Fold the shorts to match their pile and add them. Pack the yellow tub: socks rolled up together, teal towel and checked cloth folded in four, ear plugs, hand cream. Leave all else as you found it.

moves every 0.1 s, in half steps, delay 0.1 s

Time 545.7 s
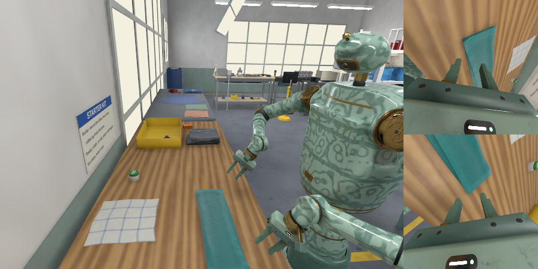C521 R546648496445584497418447521043e596584565 L558648387448585512421447531044e638596330

R499470484489520488500 L492466512482522492500
R498470483489520488500 L491470514482522492500
R498472483489520488500 L489474515482520492500
R495476483491520490504 L489476515482518492504
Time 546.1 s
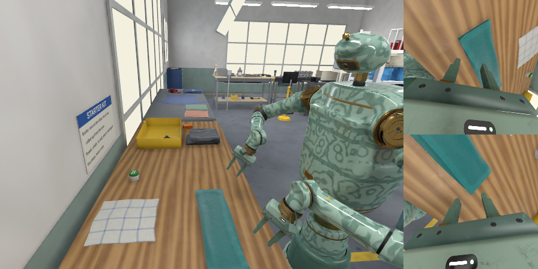C521 R546642493452588498418456538047e592583563 L557641390455589508425458550048e630596332

R494480481491520490500 L488478516483518494500
R492480480491518490500 L486482518485518492500
R491482481492516491500 L484484518485518492500
R489486483492516491504 L482486516486516494504
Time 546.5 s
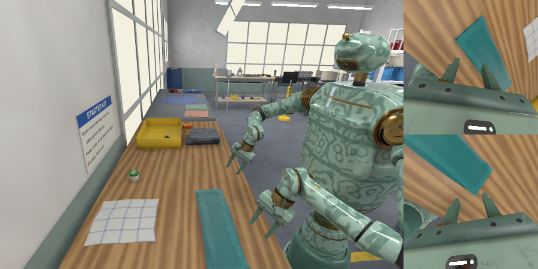C521 R545637489459591498422466552051e588582559 L554637393461592502431469565052e620596336

R490488480492516491500 L482488516486516494500
R488490481492514491500 L484490518487514495500
R492494488495508494500 L488494511492508497500
R497498497499504499500
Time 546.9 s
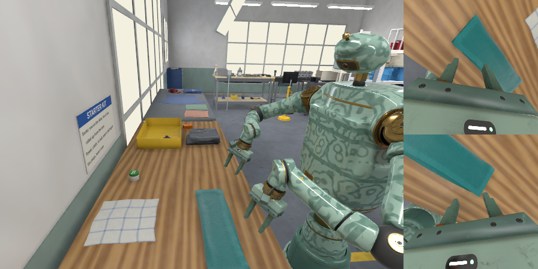C521 R542634485465594497427475563055e584581555 L550634397466594497438479576056e611596342

hold
hold
R501502501501490499500 L501498504499510501500
R501502504503482497505 L500496508499518501500
